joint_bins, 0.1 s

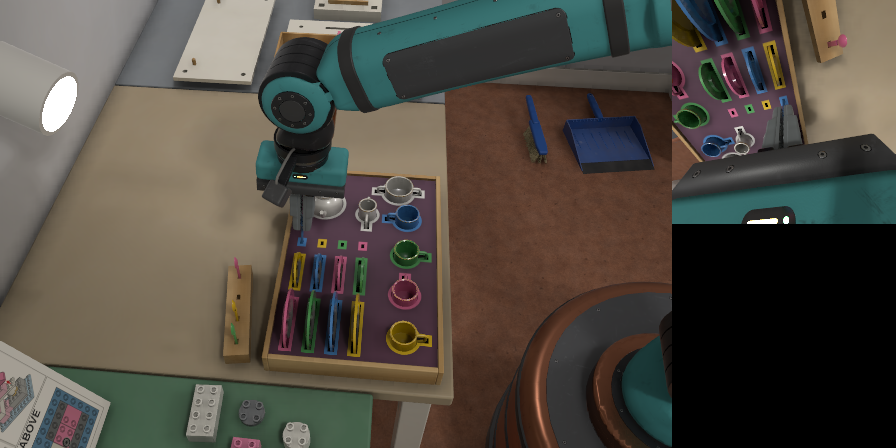R joints 5 4 110 2 63 83, 678 -42 75, 4 3 -100, 100 3 4, 2. Camera 560 505 731, 8 -64 -77, -99 -12 0

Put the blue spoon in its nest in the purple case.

127 129 128 127 128 129 0
